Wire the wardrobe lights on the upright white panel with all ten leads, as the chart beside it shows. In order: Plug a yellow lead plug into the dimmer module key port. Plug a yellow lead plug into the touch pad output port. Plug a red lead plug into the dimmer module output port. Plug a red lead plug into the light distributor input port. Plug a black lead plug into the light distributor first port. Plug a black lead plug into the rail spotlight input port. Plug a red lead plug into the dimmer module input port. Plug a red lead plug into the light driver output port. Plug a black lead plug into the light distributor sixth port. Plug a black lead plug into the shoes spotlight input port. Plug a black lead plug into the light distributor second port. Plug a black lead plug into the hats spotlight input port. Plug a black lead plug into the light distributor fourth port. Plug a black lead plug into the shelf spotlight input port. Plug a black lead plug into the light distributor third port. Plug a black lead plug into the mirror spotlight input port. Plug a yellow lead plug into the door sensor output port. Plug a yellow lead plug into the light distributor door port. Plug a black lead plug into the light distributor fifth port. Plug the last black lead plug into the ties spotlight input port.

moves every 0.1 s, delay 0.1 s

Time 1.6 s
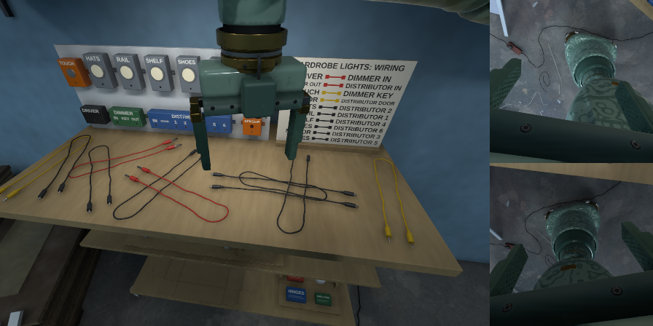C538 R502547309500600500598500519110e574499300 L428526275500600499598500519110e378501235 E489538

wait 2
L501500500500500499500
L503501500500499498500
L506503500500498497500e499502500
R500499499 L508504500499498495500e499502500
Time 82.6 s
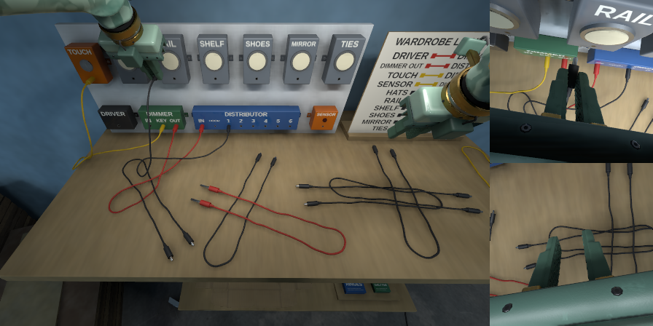C545 R579568335500587550600500500026e631523256 L447558381504587550600499494011e409507290 E500545

L499500501500497500500
hold
L500499499500500500500
L500500499
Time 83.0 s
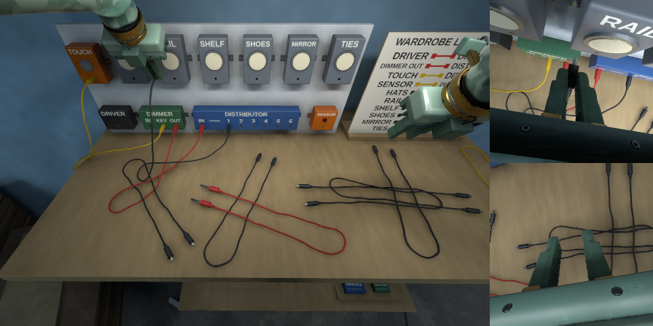C545 R579568335500587550600500500026e631523257 L447559382501587550600500499011e412506291 E500545

L504501499
L510503499
L515508500501500500500
L516513502e511501505
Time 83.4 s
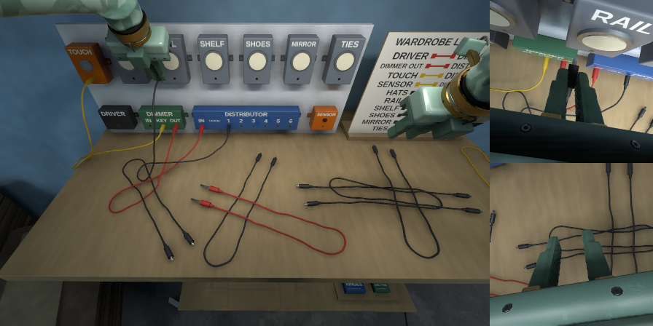C545 R579568335500587550600500500026e631523257 L449559382501587550600500499011e413506292 E500545

L512514504501500500500
L507512507
L503507507
L501502506
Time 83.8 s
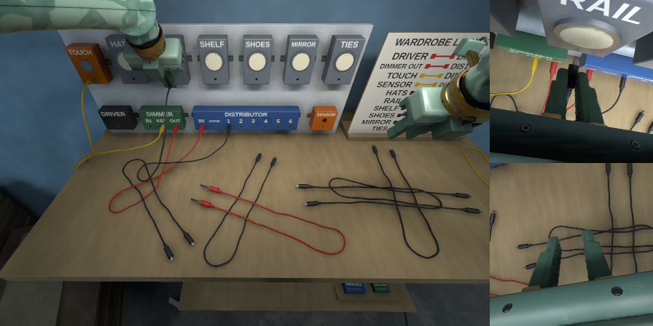C545 R579568335500587550600500500026e631524257 L454566384501586551600500499011e417508294 E500545

L500499506
L500499506
L500499507
L501500509
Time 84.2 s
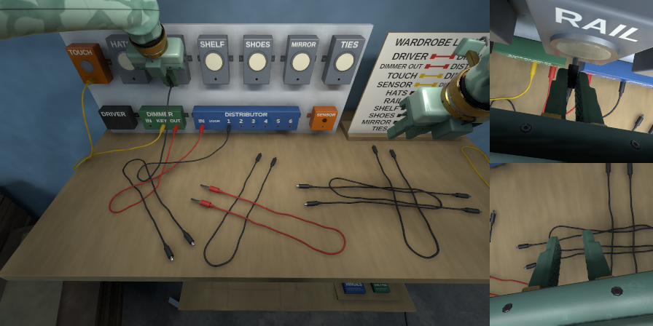C545 R579568335500587550600500500026e631524257 L454566387501586551600500499011e419510296 E500545

L500500510
L500501511
L500501510502500500500
hold
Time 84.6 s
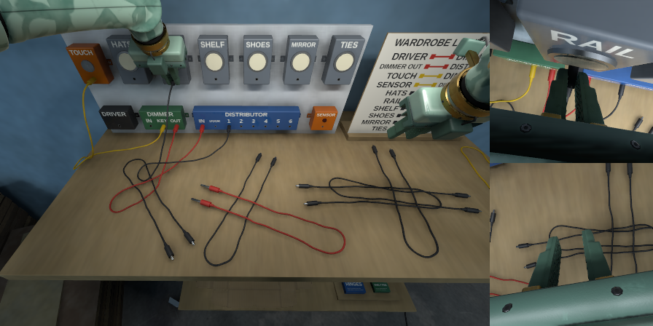C545 R579568335500587550600500500026e631524257 L454566390501587550600500499011e422513298 E500545

hold
L500500503
L500500499502500500514
L500500499
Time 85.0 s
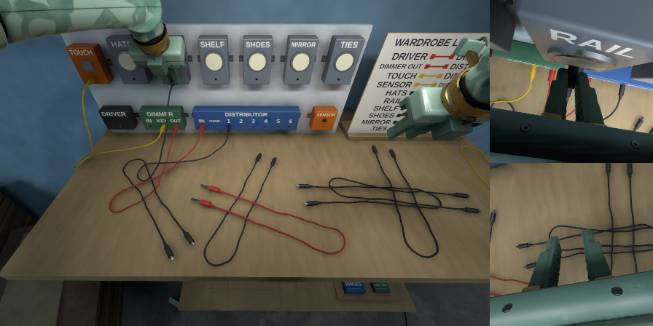C545 R579568335500587550600500500026e631524257 L454566389500586551600500499016e422512297 E500545

hold
hold
L500498498
L500493496
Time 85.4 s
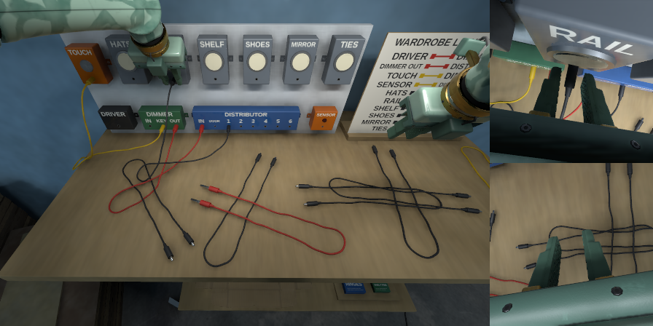C545 R579568335500587550600500500026e631524257 L454566389500586551600500499025e420512297 E500545

L500487490
L500481475
L500479459500499500483e477470477
L502485447500495500500e474472474
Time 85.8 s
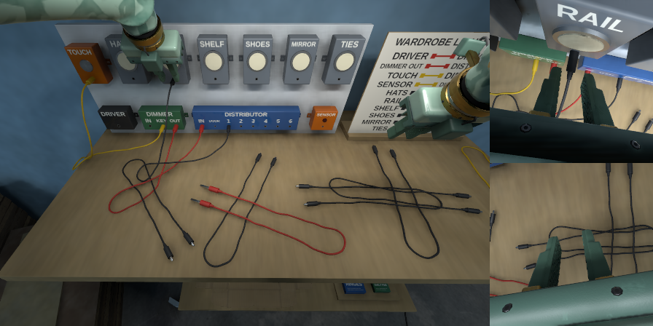C545 R579568335500587550600500500026e631523256 L454560381500586552600500499025e417507293 E500545

L504495440499491500500e476477474
L507505438499487499500e484483480
L510512440499485499500e494484485
L516521444499484500500e509483492
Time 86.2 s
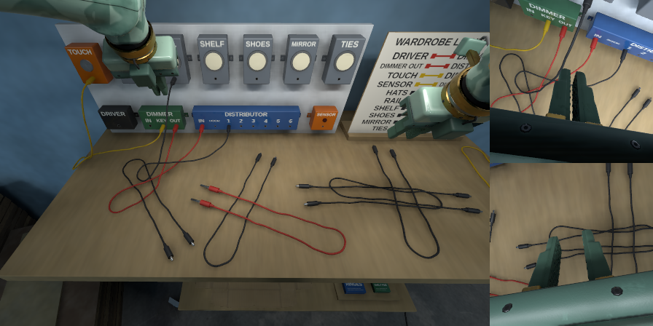C545 R579568335500587550600500500026e631523257 L456559357494585552599499513005e407496283 E500545

L521529450499483500500
L528539462499483500500
L534545475500483499500
L537548487500484499500
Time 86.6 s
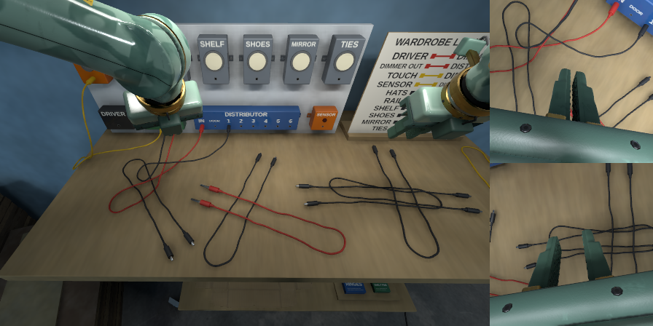C545 R579568335500587550600500500026e631523257 L466572338481586548593499537005e416490283 E500545

L537549495500484499500
L534552499499484499500
L528553501500484499500
L517549501500485499500
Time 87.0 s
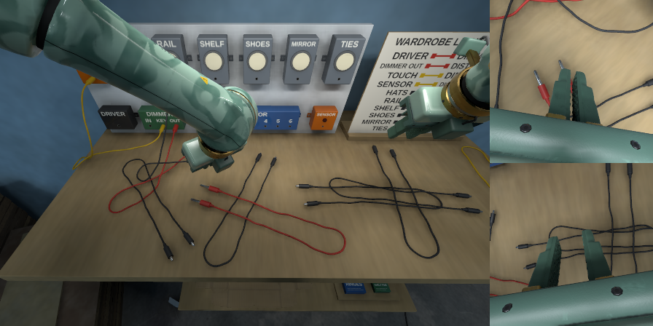C545 R579568335500587550600500500026e631523257 L480593336471586542581500558005e442498293 E500545

L508542500500485499500
L502530499501488499500
L500519499501493499521e505518506
L500508499500497499500e498510504
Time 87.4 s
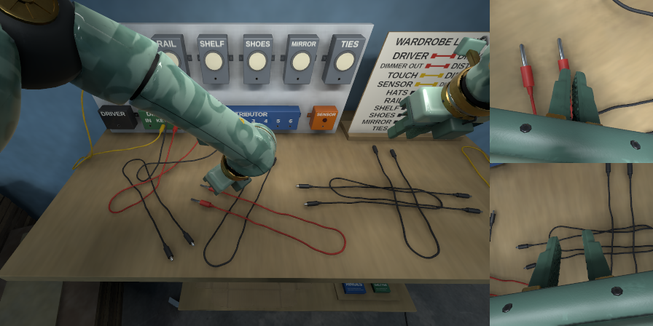C545 R579568335500587550600500500026e631523256 L484609336463586536568499573005e455511297 E500545

Le497504502
L500500500500500500500
hold
hold
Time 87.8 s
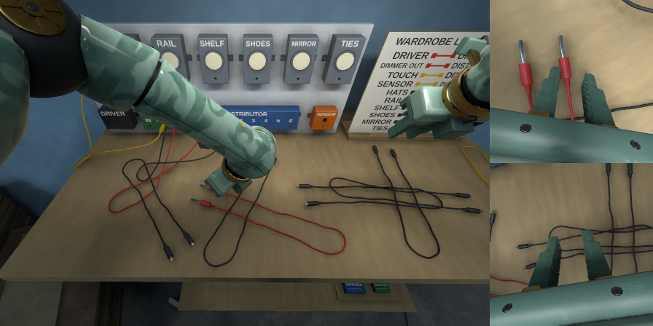C545 R579568335500587550600500500026e631523256 L484611336463586535567499574026e455513298 E500545

hold
L499500499500500500509
L499502499
L499505498499500500500
L499506498
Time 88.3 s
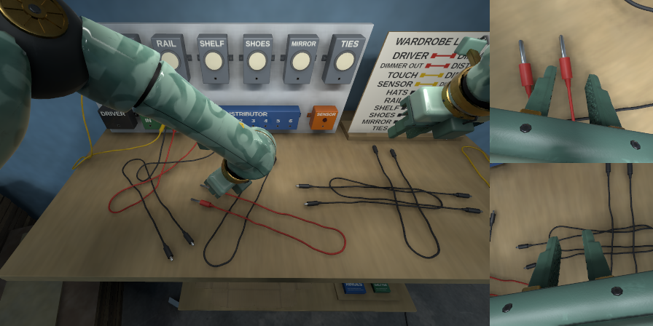C545 R579568335500587550600500500026e631523257 L483611336463586535567499574035e455514299 E500545

L499505498
L498505499
L498505500
L497504501
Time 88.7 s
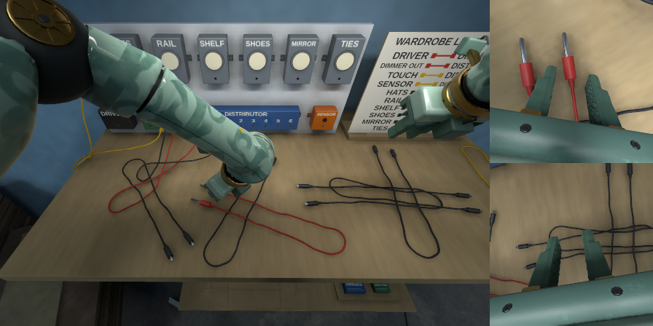C545 R579568335500587550600500500026e631523256 L483614335463586534567500574035e455515299 E500545

L496503502
L496503502
L496503502e492506503
L495502503
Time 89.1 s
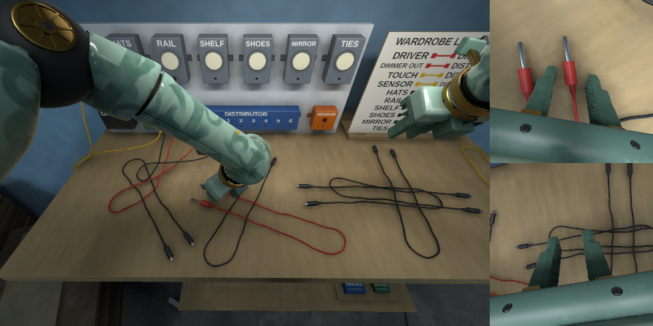C545 R579568335500587550600500500026e631523256 L481616336463587534567500574035e454517300 E500545

L495502503
L501500499
hold
hold
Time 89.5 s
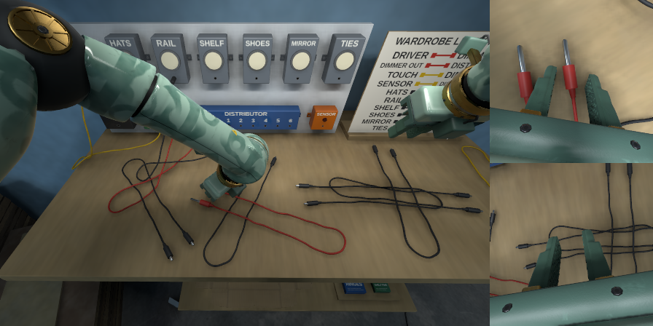C545 R579568335500587550600500500026e631523256 L481616337463586534567500574035e452518300 E500545

hold
hold
hold
L500499500500500500465
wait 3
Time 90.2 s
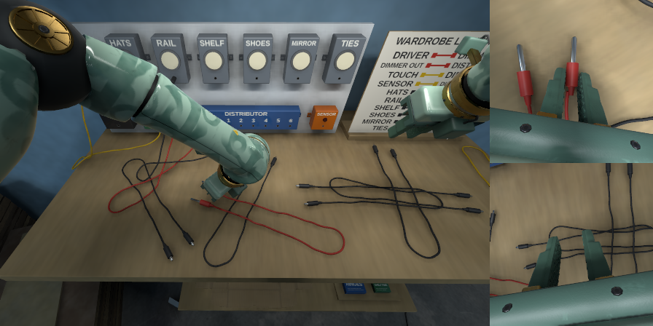C545 R579568335500587550600500500026e631523256 L481615337463586534567500574013e452518300 E500545

hold
hold
L499493499
L499484498
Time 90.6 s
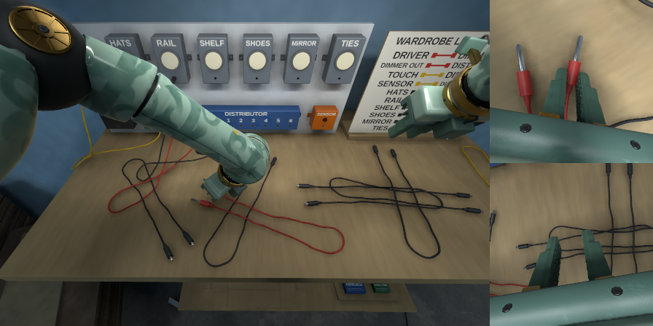C545 R579568335500587550600500500026e631523256 L481615337463586534567500574013e452518300 E500545

L497470497499501500500
L493460494499504500500
L485455489500510501500
L476457483500517501500
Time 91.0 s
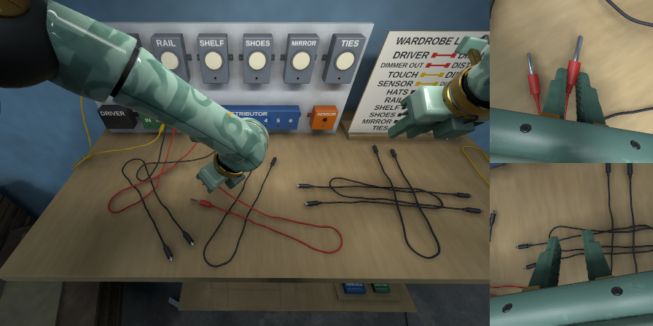C545 R579568335500587550600500500026e631523256 L480604335464587534569500572013e448509298 E500545

L466465479499523501500
L459475477499525501500
L456484475499526501500e421498478
L456490475499527501500e409520475
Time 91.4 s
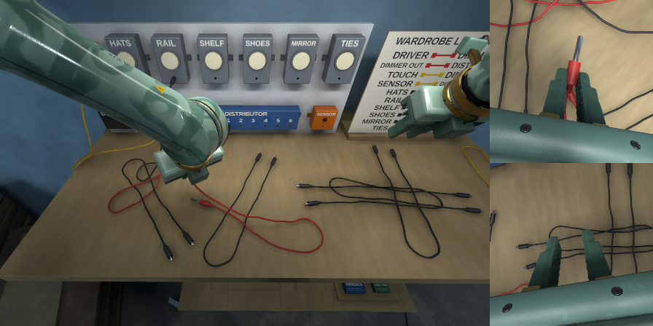C545 R579568335500587550600500500026e631523256 L467590328476587544588500548013e426496290 E500545

L461493477499527501500e410536470
L467494481499525501500e422543465
L477495487500520501500
L486497492500513501500
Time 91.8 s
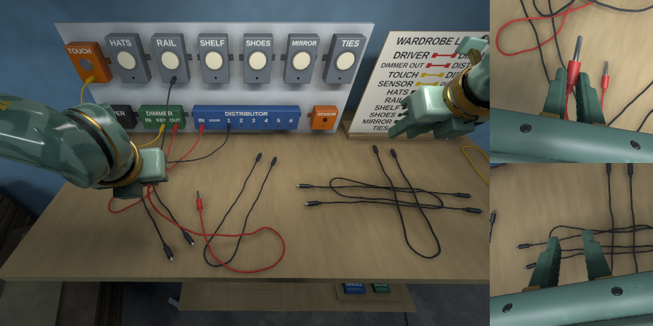C545 R579568335500587550600500500026e631523256 L452585318495587549599500511013e390508278 E500545

L494499496500507501500
hold
L500500499
hold
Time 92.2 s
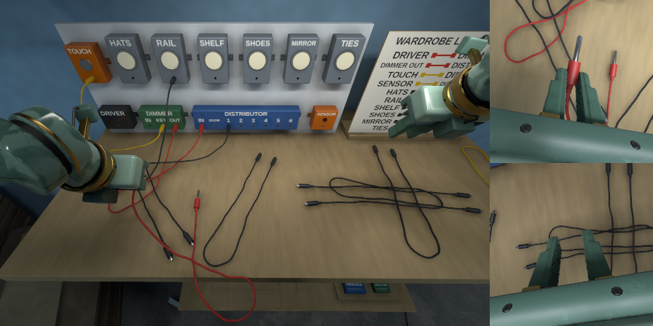C545 R579568335500587550600500500026e631523256 L448585316500587550600500498013e382513271 E500545

hold
B500502500
B500511500
B501525500
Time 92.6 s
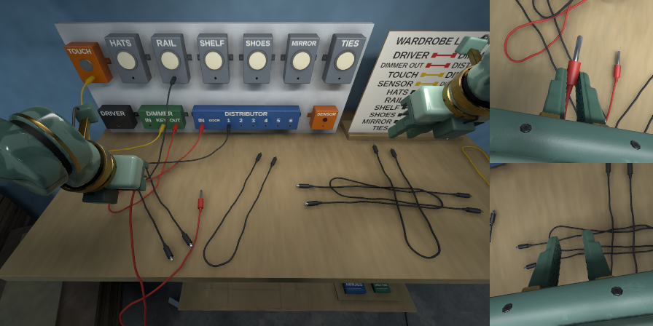C545 R579568335500587550600500500026e631523256 L448585316500587550600501498013e381513271 E500545

B501537499
B501545499
B501548500
B502545500
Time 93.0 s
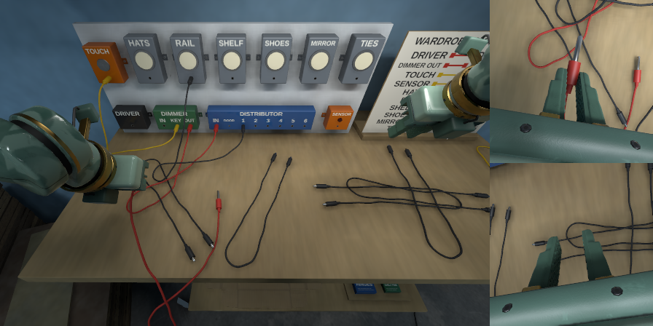C545 R579568335500587550600500500026e631523256 L448585316500587550600500499013e382513271 E500545

B501536499
B501524499
hold
hold
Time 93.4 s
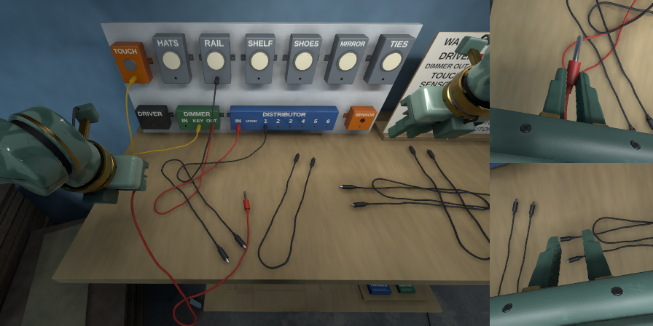C545 R580567335501587550600499500026e632523256 L448585316501587550600500498013e383513271 E500545

hold
hold
hold
hold
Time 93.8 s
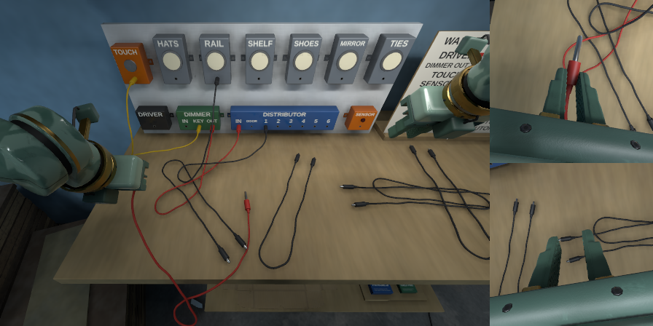C545 R579568335500587550600500500026e630523256 L448585316500587550600501499013e381513271 E500545

hold
hold
hold
L499501506
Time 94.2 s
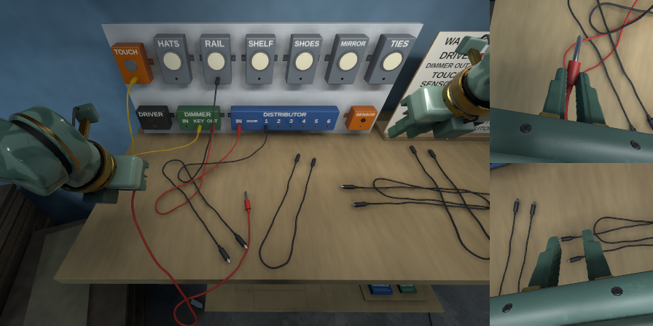C545 R579568335500587550600500500026e631523256 L448585316500587550600500499013e382513271 E500545

L500503515
L500506529
L500508541
L500511549
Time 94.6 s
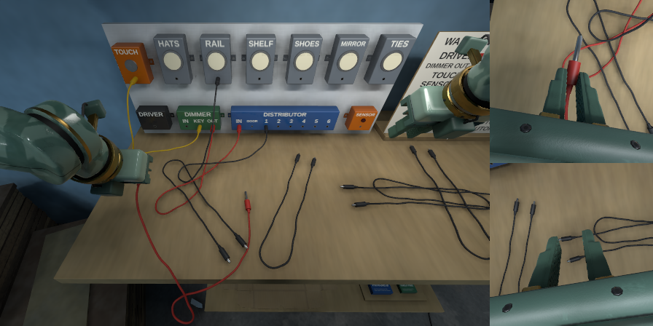C545 R579568335500587550600500500026e631523257 L448586323500587550600501499013e383514274 E500545

L500512553
L499511555
L499510556e520510522
L500510555e524510522
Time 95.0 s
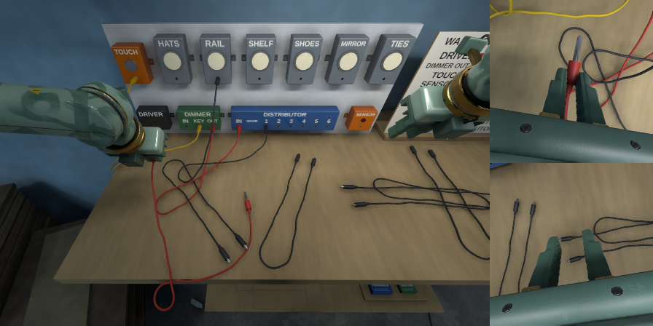C545 R579568335500587550600500500026e631523256 L448591345500587549600501499013e390519282 E500545

L501509554
L500508548
L500506540
L500503527
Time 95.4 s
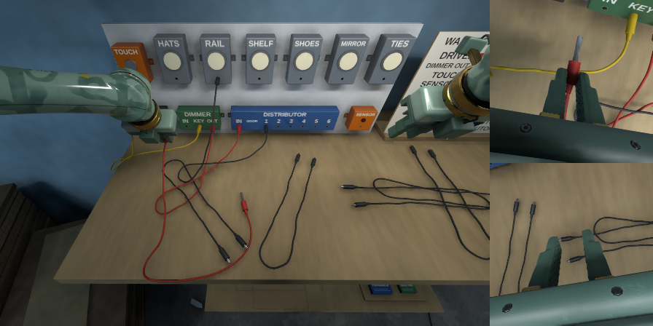C545 R579568335500587550600500500026e631523256 L448596367500587549600501499013e400524291 E500545

L500501516
L500500507
L500499502
hold
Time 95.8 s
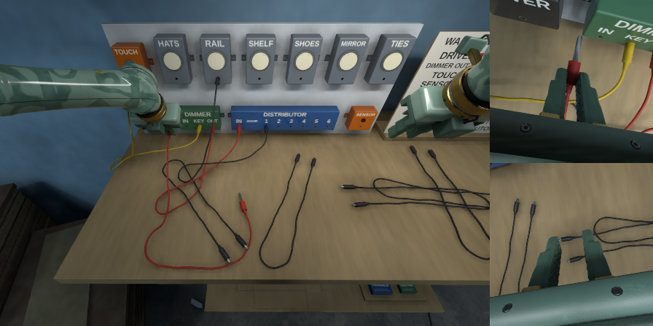C545 R579568335500587550600500500026e631523256 L448597375500587550600500499013e405527295 E500545

hold
L505501500
L510503500501499500500
L514508500
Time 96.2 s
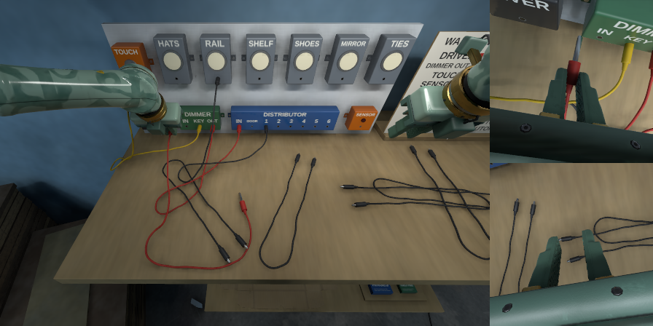C545 R579568335500587550600500500026e631523256 L449597376500587550600500499013e405527295 E500545

L516512501501500499500
L512513504
L508511505
L504506506
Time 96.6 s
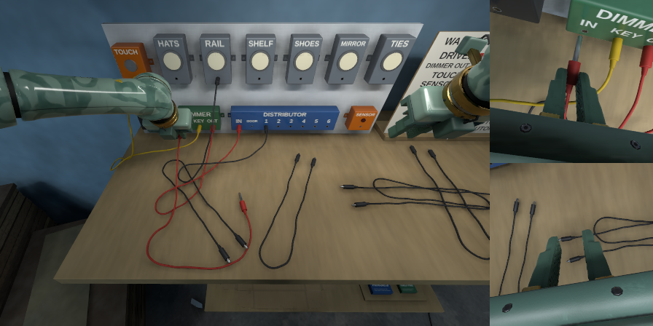C545 R579568335500587550600500500026e631523256 L454602376501586551600500499013e410530297 E500545

L501501506
L500500507
L500500507
L500499510
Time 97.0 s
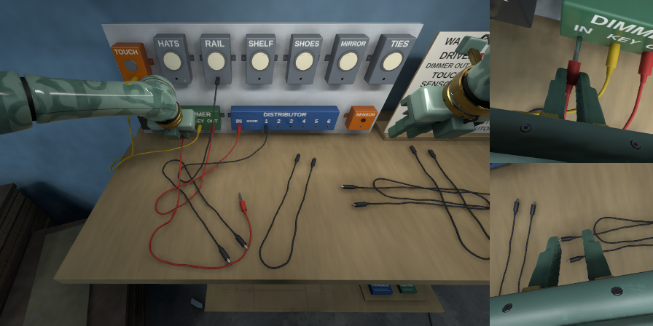C545 R579568335500587550600500500026e631523256 L455604379501586551600500499013e412532299 E500545

L500499512e510502504
L500499513e511502504
L500500515
L500500513
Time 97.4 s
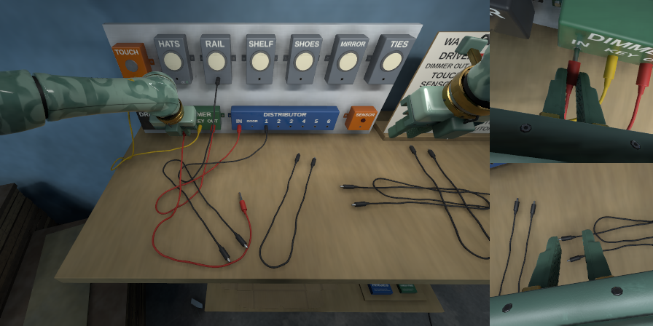C545 R579567335500587550600500500026e631523257 L455604384501586550600500499013e416533300 E500545

L500500515
L500500515
L500501512
hold
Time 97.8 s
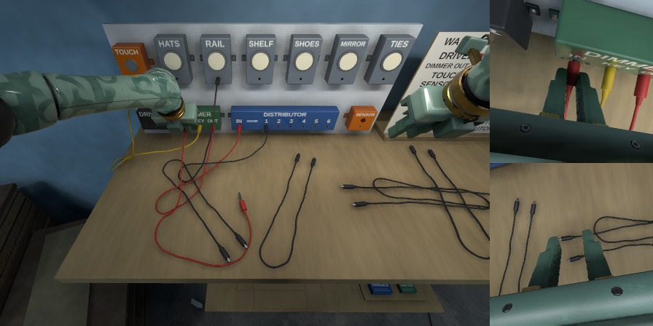C545 R579567335500587550600500500026e631523257 L455604387500587550600500499013e419534301 E500545

hold
L500500508
hold
hold
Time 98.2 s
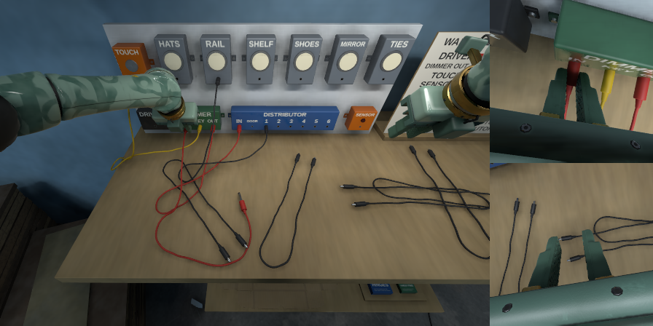C545 R579567335500587550600500500026e631523257 L455604387501587549600500499013e419535302 E500545

L500500504
L499499501503500500511
hold
L500500500
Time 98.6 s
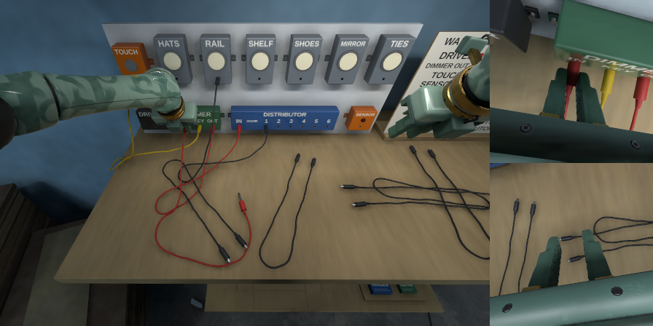C545 R579568335500587550600500500026e631523256 L455603387500586550600500499023e418534301 E500545

hold
L500498498
L500493496
L500486491
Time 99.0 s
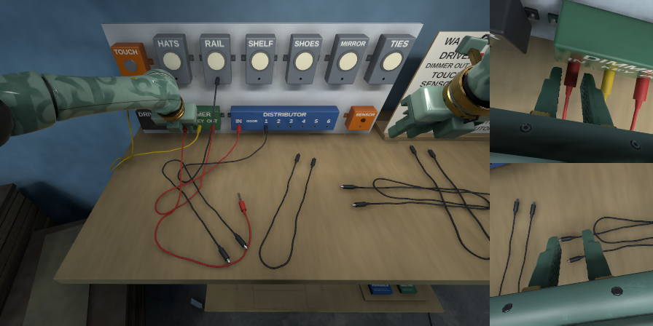C545 R579567335500587550600500500026e631523256 L455603387501586551600500499024e418534301 E500545

L501480477
L501477461500499500484
L504480449500498500500e473470483
L507486443499497500500e479472484
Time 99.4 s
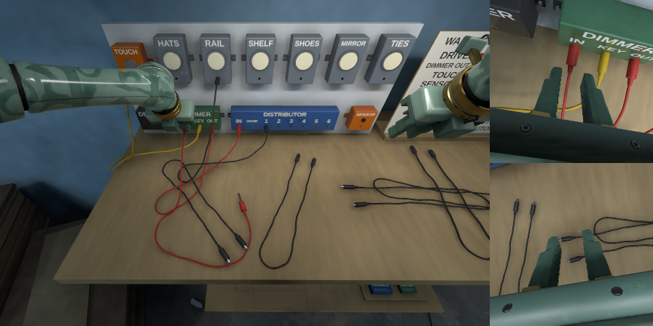C545 R579568335500587550600500500026e631523256 L456596377500585552600500500022e410527297 E500545

Re500500500 L512492440499496500500e487476487
L517495441499495500500e495479491
L524497443499495500500e507480497
L531498447499495500500
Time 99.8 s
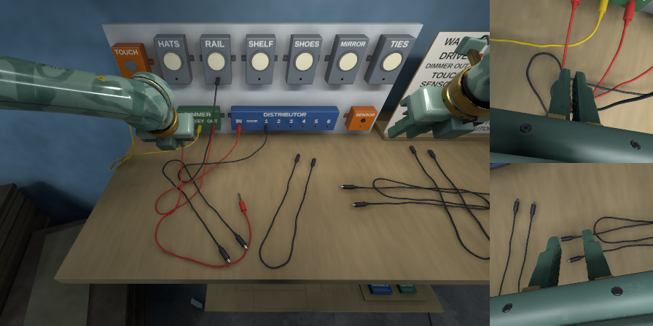C545 R579568335500587550600500500026e631523257 L460592353498585552600499505005e404516292 E500545

L541500455499495500500
L550501464500495500500
L556503472500495500500
L557506475500495500500
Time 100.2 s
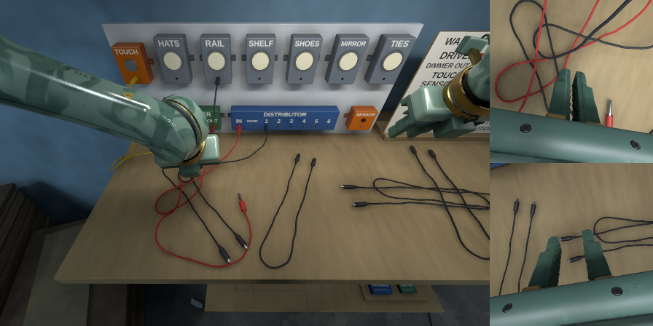C545 R579567335500587550600500500026e631523256 L476591334494585552599499512005e417509295 E500545

L551516474499495499500
L542527474500495499500
L527535481500495500500
L514536490500496500500
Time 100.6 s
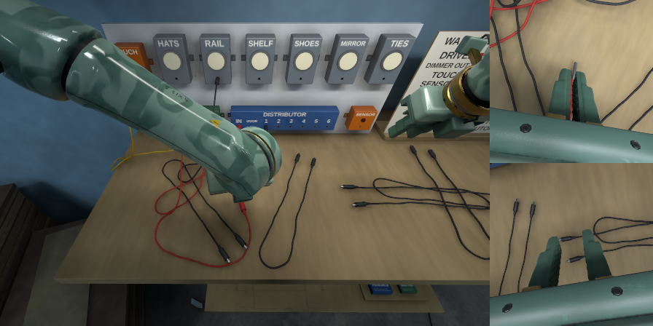C545 R579568335500587550600500500026e631523257 L497598323490586551598499520005e443510299 E500545

L505528496500497499500
L500518498500498499521
L499508499
hold
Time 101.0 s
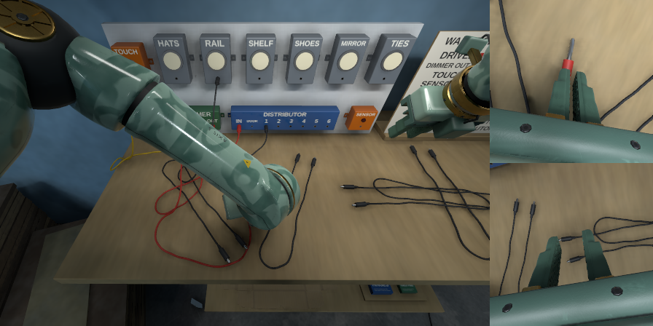C545 R579567335500587550600500500026e631523256 L501610321487586550597500525020e452518300 E500545

hold
hold
hold
L499506498499501500500
L498512497498501500500
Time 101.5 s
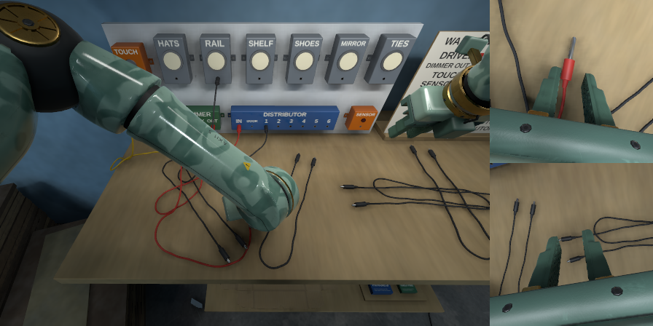C545 R579568335500587550600500500026e631523256 L501610321488586550597499525026e452518300 E500545

L496513502
L495509508
L496505507
L498501502500500500474
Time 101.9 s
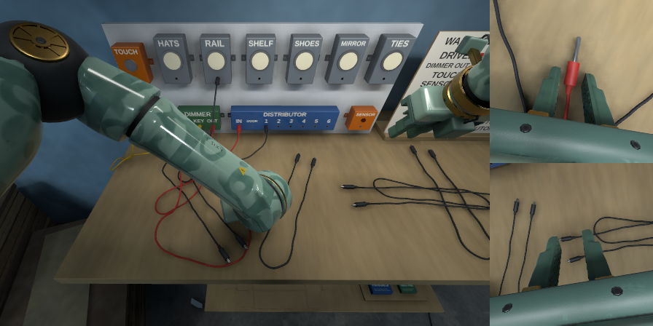C545 R579568335500587550600500500026e631523256 L499615322488587549597500525026e451522301 E500545

hold
hold
hold
L500499500
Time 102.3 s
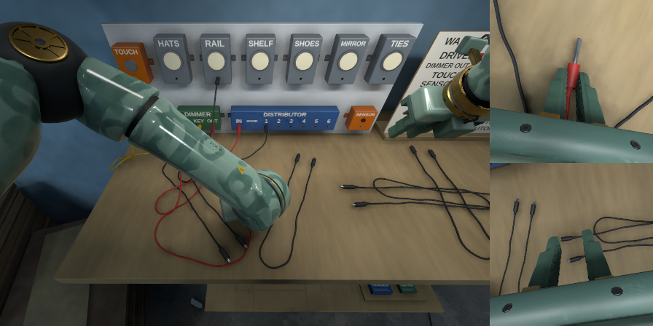C545 R579568335500587550600500500026e631523256 L499615322488587549597500525012e450522302 E500545

L500493500
L498483500
L493468502
L485456504
